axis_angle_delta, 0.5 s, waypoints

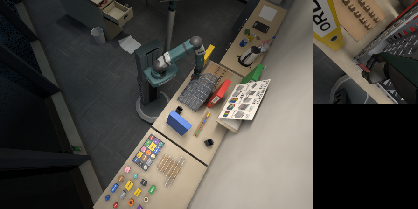R 176 382 893, -55 -23 -80, 74 31 -60, 3, tips 19 53 119, 23 71 99, 5 73 105. Base. Camera 655 -474 2286, -28 23 -93, 57 82 3

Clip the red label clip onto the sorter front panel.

position: 0.0 0.0 -1.5; rotation: 0.91 -0.42 0.04 0.1; gripper: 0.0; thumb: 0.1 0.8 -0.5; index: 0.0 -0.1 0.0; middle: 0.0 -0.1 0.0
base: 0.0 0.0 0.0
